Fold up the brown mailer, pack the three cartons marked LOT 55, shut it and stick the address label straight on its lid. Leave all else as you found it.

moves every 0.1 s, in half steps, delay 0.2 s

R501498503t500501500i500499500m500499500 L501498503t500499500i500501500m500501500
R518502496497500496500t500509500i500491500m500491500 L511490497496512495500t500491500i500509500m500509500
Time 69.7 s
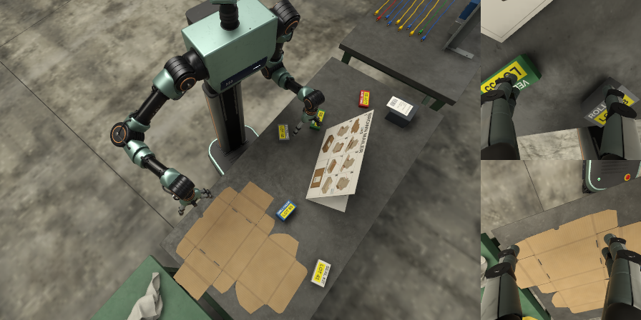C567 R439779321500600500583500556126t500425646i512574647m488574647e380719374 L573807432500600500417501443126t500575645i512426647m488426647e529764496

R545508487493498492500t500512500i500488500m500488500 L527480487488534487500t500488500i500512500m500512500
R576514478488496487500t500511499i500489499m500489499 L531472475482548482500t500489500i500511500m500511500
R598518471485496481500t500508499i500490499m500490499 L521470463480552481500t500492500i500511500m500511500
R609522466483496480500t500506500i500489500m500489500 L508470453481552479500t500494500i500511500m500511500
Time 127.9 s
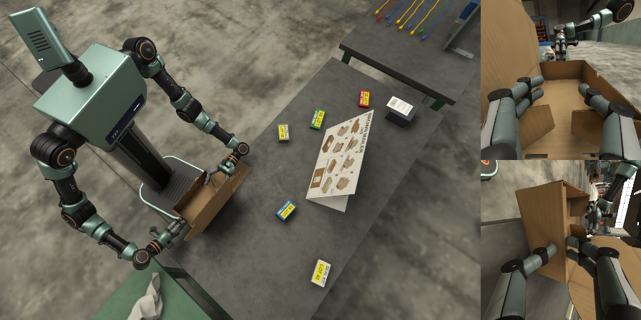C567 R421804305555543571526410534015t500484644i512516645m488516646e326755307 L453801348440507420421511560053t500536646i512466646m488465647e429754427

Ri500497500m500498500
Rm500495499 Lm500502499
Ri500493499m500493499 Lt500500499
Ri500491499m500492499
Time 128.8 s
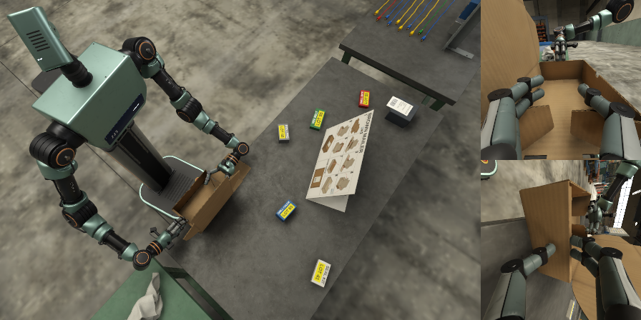C567 R420805304556542571526409533021t500483645i512521647m488521647e327756307 L452801348440507420421510560052t500535645i512466646m488466646e429754427

R514512521496496503500m500489497 L504504522502494501500t500501501 B502499489
R517512524498496504500i500487497m500488497 L506502528499494502500 B502498487
R518512527498494504500i500487497 L506502532499494502500 B503498484
R519512528495492504500i500487497m500488497 L508504533501494503500 B503498483
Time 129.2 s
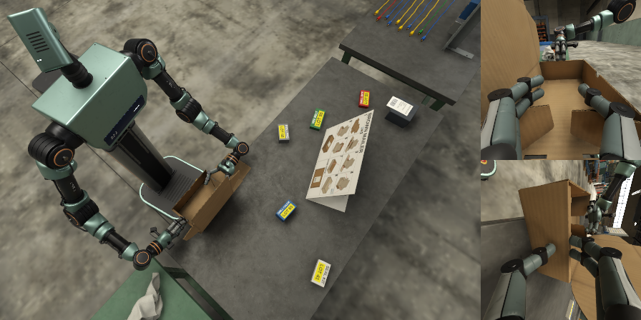C567 R420805305556542571525409533020t500483645i512519646m488520647e328757309 L452801348441507420421511560053t500536645i512466646m488466647e428757428

R520514531495492504500i500487497m500488497 L509504536502492501500 B503497482
R523514534498492504500i500486497 L509502540500490500500m500500499 B504497480
R523514534498492504500m500488497 L509502540499490502500 B504497479
R525514535497492505500 L510504541499492502500 B504497477
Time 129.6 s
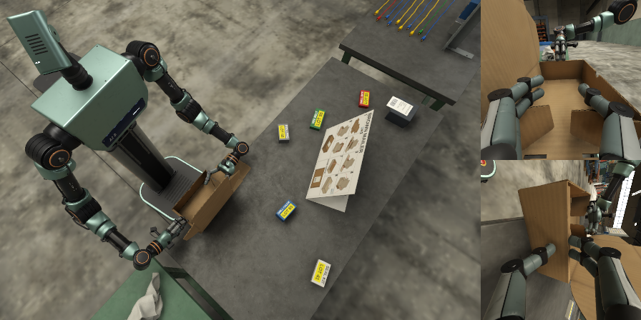C567 R421805305556542572525409534019t500483645i512519646m488519647e328759311 L452801348441508420421510560053t500536646i512466646m488466647e427759429

R525514535497492505500i500486496m500488496 L511502544499492502500 B504497477
R525514535497492505500 L510502546501490503500 B504497477
R525514535497490505500i500485496m500487496 L510502546502490501500 B504497476
R525516535498490504500 L511502544500490500500 B505497476
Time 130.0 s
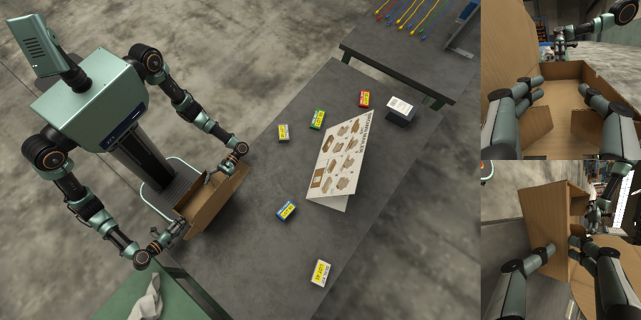C567 R421805305556542571525409533018t500483645i512518647m488518647e331761314 L452801348440507420421510560053t500536646i512466646m488466646e427761432

R524516537498490504500 L511502544499490502500 B505497476
R525516535495492504500i500485495 L511502544499490502500m500500501 B504496477
R525516535495492504500m500487496 L511502544499490502500 B504496477
R523516534497492505500 L509502543500490500500 B504497477
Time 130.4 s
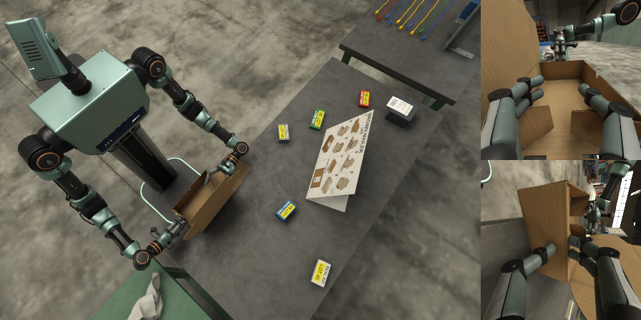C567 R421805305556542572525409533018t500483645i512518647m488518647e333762317 L452801348440507420421510560053t500536646i512466646m488465646e428762434

R520516531497492505500 L510502539500492500500m500501500 B504498478
R520516531497492505500m500487495 L510502539499492502500 B504497479
R519516528497492505500i500484494 L509502536501492503500 B504497481
R517516524498494504500 L507502530502492501500 B503498483
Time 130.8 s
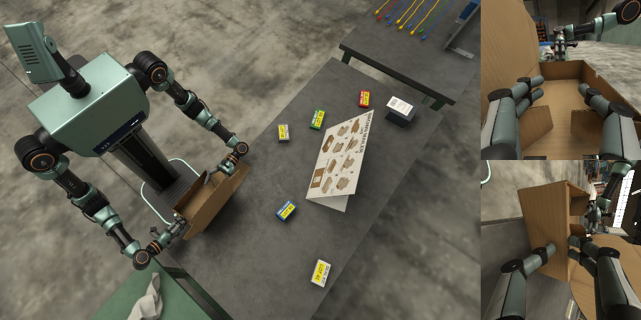C567 R421805305556542571525409534018t500483645i512517646m488518647e335762319 L452801348440507420421511560053t500536646i512466646m488465647e430761436

R513516522498494504500 L506502528500494500500 B503498484
R512516520497496505500 L505502525499494502500 B502498486
R510516516497496505500 L505502521499494502500 B502498488
R506516514497496505500 L503502517 B502499490
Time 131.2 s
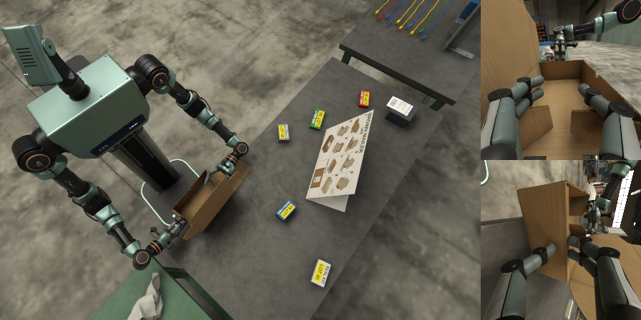C567 R421805305556542571525409533017t500483645i512517646m488517646e336762320 L452801348440507420421510560053t500536646i512466646m488465647e432760437

R503516511 L503502513500498500500t500500499 B502499492
R501516507 L503502508500498500500 B501499495
R497516505m500488496 L502502505m500501499 B500499497
R496516503 Lt500499500
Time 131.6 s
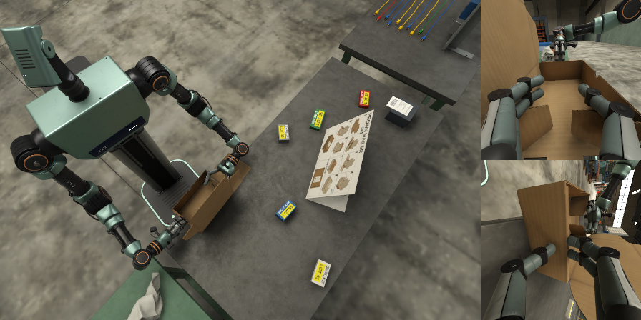C567 R421804305556542571525409533017t500483645i512517646m488517646e337762321 L452801347440507420421511561053t500536645i512466646m488465647e433759438

L497502501
Lt500500501
hold
hold
R500504500500500500500 L502488505507500508500t500504500i500496500m500496501
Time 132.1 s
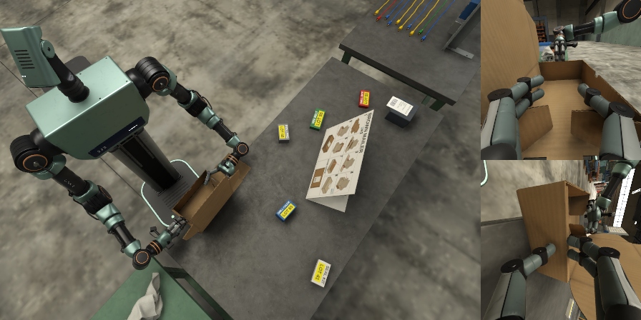C567 R421804305557542571525409533017t500483645i512516646m488517646e337762321 L452801348440507421421511561052t500535646i512466646m488466646e433759438

R500508500 L508476515514502516500t500505500
R498512499 L525474535512502511500t500503500m500496501
Ri500488496m500491497 L542482555511500501500
Rm500492497 L555500568513500491500m500499500
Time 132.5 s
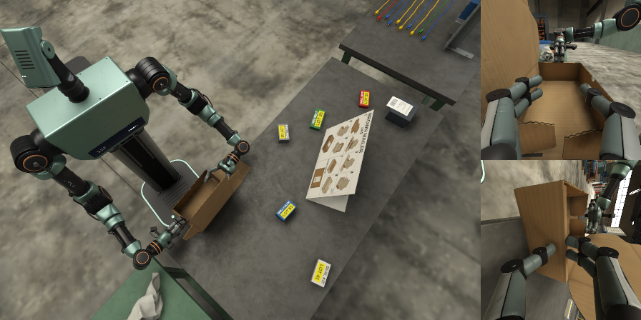C567 R421804305557540572524408532014t500483645i512514645m488514645e337761321 L454798351439509422421501562059t500539646i512463646m488463647e435757442

Ri500489496 L555522568519500485500
Rm500493498 L540548550523500481500
Ri500489497 L518564523526500480500
Ri500490497m500494498 L488554487523500482500m500501500
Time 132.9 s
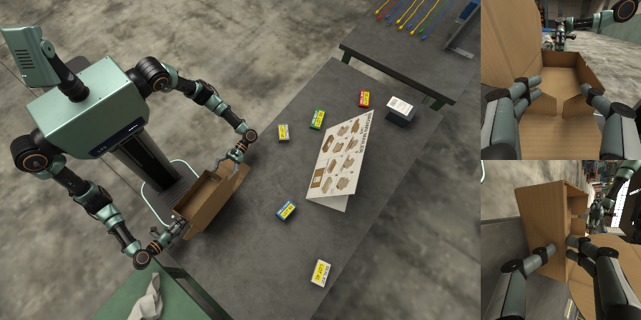C567 R421804305557540572524409533015t500483645i512514645m488515645e337761321 L465801364440522423421500562060t500539646i512463646m488462647e442752449

Rm500494498 L470536462518500487500
Ri500490497 L461520449511500492500
Rm500494498 L457508444
Ri500490497 L457502447
